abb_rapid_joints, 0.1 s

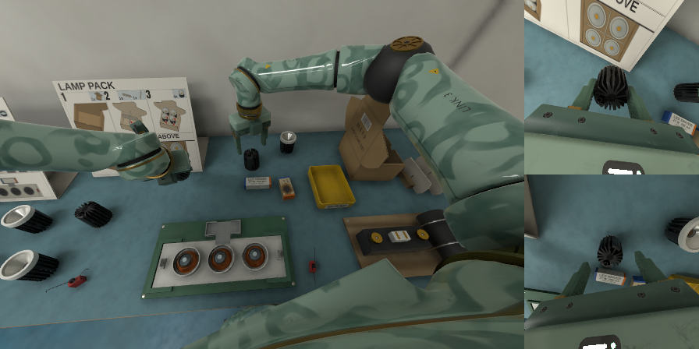R joints 107 23 -109 76 -106 90 14, 583 -134 98, 0 1 -100, 17 -99 -1, 80. L joints 120 24 -125 114 -141 71 83, 543 101 110, 55 0 -84, -1 -100 0, 53. Torso joints 270. Base. Camera 165 -25 497, 58 -20 -79, -33 -94 0
T_ROB_R: MoveAbsJ [106.8,22.6,-108.7,75.6,-106.2,89.9,14.5], vmax, fine, tool0;
T_ROB_R: g_MoveTo 79.6;
T_ROB_L: MoveAbsJ [119.9,23.6,-125.0,114.0,-141.5,70.9,82.6], vmax, fine, tool0;
T_ROB_L: g_MoveTo 53.1;
Set_torso [269.8];
Set_base [0.0,0.0,0.0];

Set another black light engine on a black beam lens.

T_ROB_R: MoveAbsJ [104.7,21.8,-108.8,74.9,-106.8,88.1,15.5], vmax, fine, tool0;
T_ROB_L: MoveAbsJ [119.9,23.6,-125.0,114.0,-141.4,71.0,82.6], vmax, fine, tool0;
T_ROB_L: g_MoveTo 40.5;
